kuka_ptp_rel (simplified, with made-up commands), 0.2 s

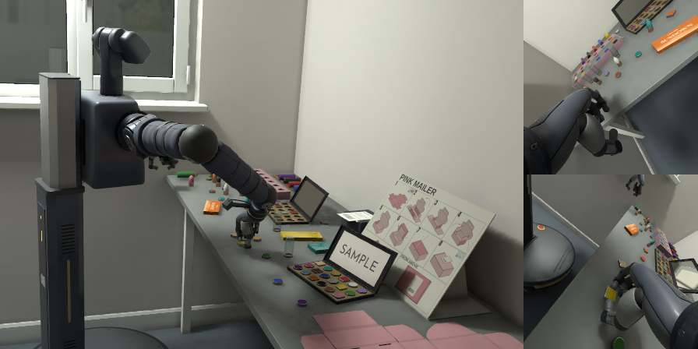R joints 25 100 -58 114 134 -44 -90, 323 -379 15, 1 3 -100, 24 97 3, 11, tips 17 28 106, 18 63 108, 6 43 70, -10 41 62, -21 39 56. L joints -8 33 24 139 51 -95 -5, 383 322 80, 4 2 -100, -94 34 -3, 22, tips 16 -21 106, 17 -72 108, 6 -43 74, -9 -40 66, -21 -39 59. Torso joints 598. Base. Camera -599 -1757 659, 56 79 -24, 82 -56 6

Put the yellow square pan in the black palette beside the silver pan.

R: PTP_REL {A1 -0.09, A2 0.24, A3 2.91, A4 2.10, A5 -2.51, A6 3.04, A7 9.47}
R: GRIP(9.1)
L: PTP_REL {A1 0.14, A2 0.04, A3 -0.19, A4 0.00, A5 -0.10, A6 -0.06, A7 0.12}
